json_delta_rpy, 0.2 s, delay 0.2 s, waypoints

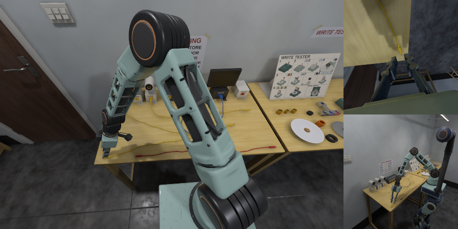R 307 442 70, -8 42 -90, -98 -20 -1, 24. Base. Camera -4 130 739, 62 -4 -79, -7 -100 0

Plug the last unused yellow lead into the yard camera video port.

{"arm": {"position": {"x": -2.2, "y": -0.2, "z": -2.8}, "rotation": {"roll": 0.0, "pitch": 0.4, "yaw": 1.0}}, "base": {"forward": -0.3, "left": 0.3, "turn_left": 0.0}}
